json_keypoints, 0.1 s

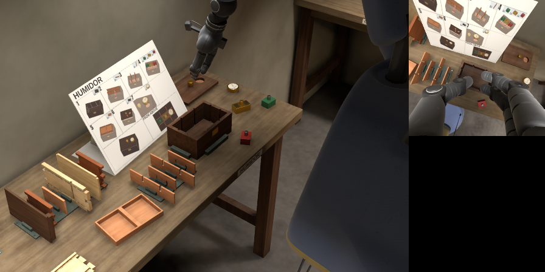R 716 -79 293, 33 7 -94, 39 -92 7, 16, tips 0 -20 177, 15 18 178, -15 18 178. Base. Camera -328 948 1175, 55 -56 -62, -71 -70 0
{"arm": {"points": [676.0, -86.6, 405.5, 709.2, -62.2, 291.4, 723.1, -95.0, 294.0], "thumb": [0.0, -20.1, 176.5], "index": [15.2, 18.1, 178.3], "middle": [-15.2, 18.1, 178.3]}, "base": [0.0, 0.0, 0.000]}

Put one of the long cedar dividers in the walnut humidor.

{"arm": {"points": [661.5, -43.8, 370.1, 693.5, -17.1, 256.1, 705.3, -51.4, 257.2], "thumb": [0.0, -20.4, 176.6], "index": [15.2, 18.4, 178.4], "middle": [-15.2, 18.4, 178.4]}, "base": [0.2, 0.3, -0.001]}
